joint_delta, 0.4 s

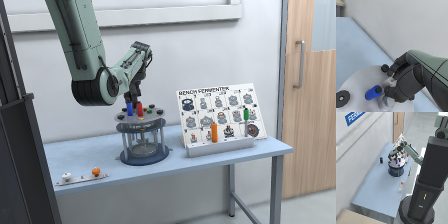R joints -63 5 106 25 -83 -39, 208 477 238, -1 0 -100, -27 96 0, 28, tips 20 33 147, 31 80 149, 8 81 149, -13 48 79. Torso joints 824. Base. Camera 195 -532 439, 17 96 -24, 98 -19 -8

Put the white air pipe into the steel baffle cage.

R502502514500484506511t499488502i500500500m500500500r500500500 B500500500
